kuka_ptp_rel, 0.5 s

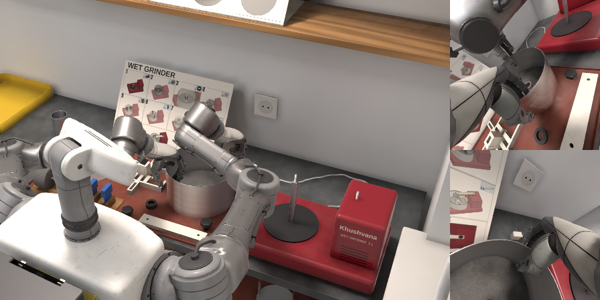R joints 80 10 -70 64 41 -94 98, 775 55 107, 0 0 -100, 86 -52 0, 32, tips 14 25 134, 25 73 135, 6 73 135, -11 44 71. L joints 47 58 -48 129 51 -72 43, 593 167 109, 0 0 -100, -85 53 0, 35, tips 14 -24 134, 26 -75 135, 6 -74 135, -11 -43 71. Torso joints 711. Base. Camera -511 -596 1197, 72 37 -59, 46 -89 1

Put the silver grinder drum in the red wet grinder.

R: PTP_REL {A1 0.10, A2 -0.13, A3 -0.02, A4 -0.41, A5 0.06, A6 0.18, A7 -0.17}
R: GRIP(16.5)
R: SET_thumb({thumb_x 1.0, thumb_y 5.8, thumb_z 0.0})
R: SET_index({index_x 0.0, index_y -7.7, index_z 0.1})
R: SET_middle({middle_x 0.0, middle_y -7.7, middle_z 0.1})
L: PTP_REL {A1 0.01, A2 0.00, A3 0.00, A4 -0.07, A5 0.05, A6 0.04, A7 -0.05}
L: GRIP(21.4)
L: SET_thumb({thumb_x 0.5, thumb_y -3.3, thumb_z 0.0})
L: SET_index({index_x 0.0, index_y 6.2, index_z 0.0})
L: SET_middle({middle_x 0.0, middle_y 7.7, middle_z 0.0})
